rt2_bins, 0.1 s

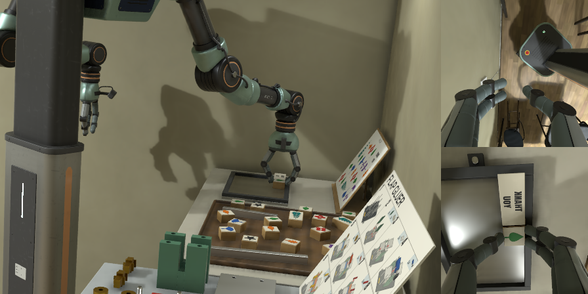R 526 -293 37, 0 0 -100, 55 -84 0, 31, tips 0 -25 145, 12 23 146, -12 23 146. L 221 230 118, 0 0 -100, -82 -58 0, 25, tips 0 22 145, 12 -21 146, -12 -21 146. Base. Camera -1165 -1409 560, 76 61 -21, 64 -77 9

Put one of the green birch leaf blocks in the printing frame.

0 128 128 128 128 128 127 222 128 125 129 128 130 129 128 130 129 128 128 128 128 128 128 203 128 128 128 128 128 128 128 128 128 128 128 128
